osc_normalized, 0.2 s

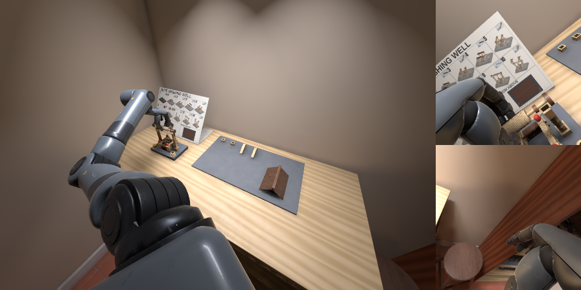R 540 -275 1140, 0 0 -100, 100 0 0, 96, tips 17 -13 122, 29 106 123, 6 107 125, -18 107 121. L 180 821 966, 0 0 -100, -86 -51 0, 16, tips 17 -28 123, 25 -62 124, 6 -61 124, -14 -43 56. Base. Head 60 39. Camera 93 74 1399, 39 67 -63, 87 -50 0

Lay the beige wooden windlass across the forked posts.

[0.000, 0.000, 0.000, 0.000, 0.000, 0.000, -1.00, 0.000, 0.000, 0.000, 0.000, 0.000, 0.000, 0.000, 0.000, 0.000, 0.000, 0.000, 0.000, 0.004, -0.001, -0.016, -0.012, 0.008, -0.051, 0.97, 0.000, 0.000, 0.000, 0.000, 0.000, 0.000, 0.000, 0.000, 0.000, 0.000, 0.000, 0.000, 0.000, 0.000, 0.000, 0.000, 0.000]
